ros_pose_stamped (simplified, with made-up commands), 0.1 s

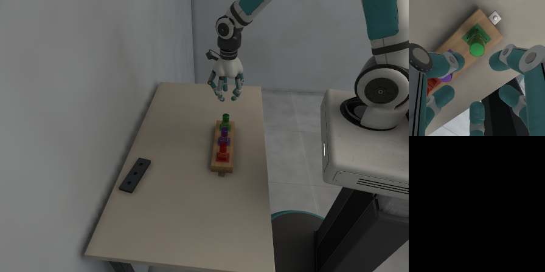R 489 -151 208, 0 0 -100, -100 -6 0, 52, tips 0 -34 146, 32 -11 146, 20 27 147, -20 28 147, -33 -11 147. Base. Camera 322 670 771, 22 -69 -68, -96 -29 -2
pose: {position: {x: 0.4891, y: -0.1515, z: 0.2077}, orientation: {x: 0.730, y: -0.684, z: -0.001, w: 0.001}}
gripper: {position: 0.0520}
thumb: {thumb_x: 0.0000, thumb_y: -0.0340, thumb_z: 0.1464}
index: {index_x: 0.0325, index_y: -0.0106, index_z: 0.1462}
middle: {middle_x: 0.0201, middle_y: 0.0272, middle_z: 0.1467}
ring: {ring_x: -0.0200, ring_y: 0.0277, ring_z: 0.1468}
little: {little_x: -0.0325, little_y: -0.0106, little_z: 0.1467}
base: {forward: 0.0000, left: 0.0000, turn_left: 0.000}

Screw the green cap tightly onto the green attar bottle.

finished: true
